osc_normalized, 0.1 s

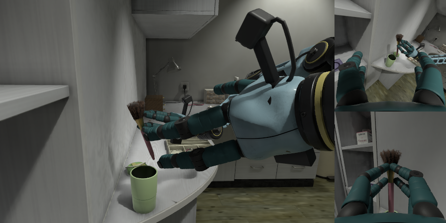R 541 -231 251, 85 46 25, 47 -88 0, 0, tips 19 -7 131, 19 6 131, -19 15 131, -19 -12 131. L 455 29 325, 53 -80 -28, -73 -60 32, 112, tips 19 66 131, 19 -66 131, -19 -66 131, -19 66 131. Camera 504 294 399, -3 -97 -22, -100 3 1

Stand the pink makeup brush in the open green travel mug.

[0.000, 0.000, 0.000, 0.000, 0.000, 0.000, 1.00, 0.000, 0.000, 0.000, 0.000, 0.000, 0.000, 0.000, 0.000, 0.000, 0.000, 0.000, 0.000, 0.000, 0.000, 0.000, 0.000, 0.000, 0.000, -1.00, 0.000, 0.000, 0.000, 0.000, 0.000, 0.000, 0.000, 0.000, 0.000, 0.000, 0.000, 0.000]
